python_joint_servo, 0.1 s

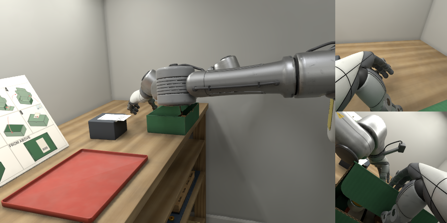R joints 60 46 -63 122 13 -73 75, 681 -57 973, 45 12 -89, 86 23 46, 54, tips 13 16 134, 25 86 135, 6 87 135, -11 86 131. L joints 80 33 -83 74 48 -35 109, 855 -21 917, 14 -63 -77, -97 -23 1, 73, tips 11 -7 134, 25 -96 135, 7 -96 135, -12 -97 131. Torso joints 636. Base. Camera 87 921 1226, 55 -79 -26, -83 -56 -4
right.servo_j([1.045, 0.803, -1.098, 2.121, 0.223, -1.276, 1.316])
right.gripper.move(0.054)
right.move_thumb(0.013, 0.016, 0.134)
right.move_index(0.025, 0.086, 0.135)
right.move_middle(0.006, 0.087, 0.135)
right.move_ring(-0.011, 0.086, 0.131)
left.servo_j([1.394, 0.582, -1.456, 1.296, 0.833, -0.618, 1.898])
left.gripper.move(0.073)
left.move_thumb(0.011, -0.007, 0.134)
left.move_index(0.025, -0.096, 0.135)
left.move_middle(0.007, -0.096, 0.135)
left.move_ring(-0.012, -0.097, 0.131)
torso.move(0.636)
base.move(0.000, 0.000, 0.000)

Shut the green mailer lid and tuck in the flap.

right.servo_j([1.047, 0.798, -1.104, 2.117, 0.282, -1.291, 1.303])
right.gripper.move(0.043)
right.move_thumb(0.014, 0.018, 0.134)
right.move_index(0.025, 0.085, 0.135)
right.move_middle(0.006, 0.085, 0.135)
left.servo_j([1.387, 0.582, -1.453, 1.301, 0.812, -0.620, 1.911])
left.gripper.move(0.081)
left.move_thumb(0.011, 0.001, 0.133)
left.move_ring(-0.012, -0.098, 0.131)
